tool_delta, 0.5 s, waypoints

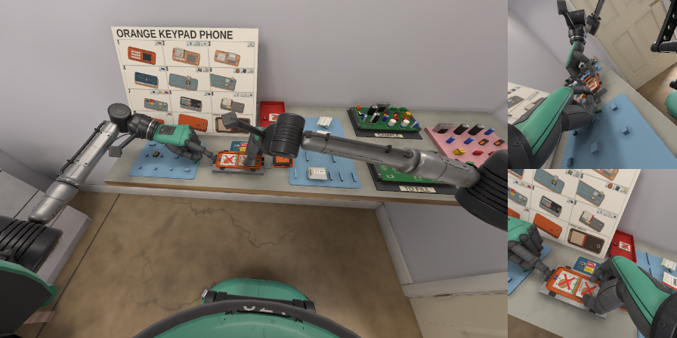R -22 399 342, -38 92 1, 9 3 100, 15, tips 15 26 124, 15 68 125, 6 44 75, -10 40 66, -22 39 60. L -178 437 367, 43 90 -2, -90 43 9, 0, tips 33 -78 95, 29 -110 121, 6 -40 64, -9 -38 59, -22 -38 55. Base. Head 5 46. Camera 431, -1 80 60, 100 1 0

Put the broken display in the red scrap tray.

R497501503501500500494t500504500i500498500m500500499r500501499l500500500 L500498505498500500500t500500500i499494497m500500500r500501501l500500500 B500500500
